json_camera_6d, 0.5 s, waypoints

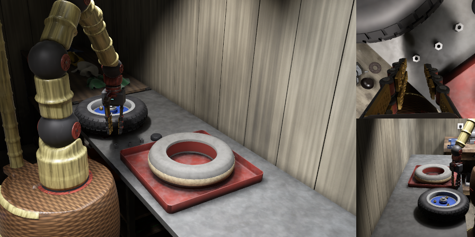R -275 45 1679, -3 91 42, 99 9 -11, 32. Base. Camera 849, 3 -91 -42
{"arm": {"position": [-0.275, 0.045, 1.679], "rotation": [0.136, -0.412, 0.901, 0.990, 0.087, -0.110], "gripper": 0.032}, "base": [0.000, 0.000, 0.000]}

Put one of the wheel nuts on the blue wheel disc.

{"arm": {"position": [-0.275, 0.109, 1.710], "rotation": [0.061, -0.417, 0.907, 0.998, 0.048, -0.045], "gripper": 0.032}, "base": [0.000, 0.000, 0.000]}
